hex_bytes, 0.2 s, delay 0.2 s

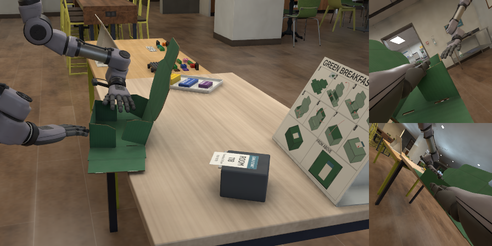R -364 549 1178, 21 93 30, 53 -37 76, 30, tips 56 104 74, 30 143 97, 5 153 102, -20 145 98, -44 122 85. L -247 534 1439, -5 87 -49, -30 45 84, 29, tips 53 -105 75, 30 -144 97, 5 -154 101, -20 -145 98, -44 -122 85. Base. Camera 1345, 0 35 94, 100 -1 0

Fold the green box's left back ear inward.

75E82B8127FD83277EB0B800800800800800800800800800800800800800800800800800800800800800AF5800800800800800800800800800800800800800800800800800800
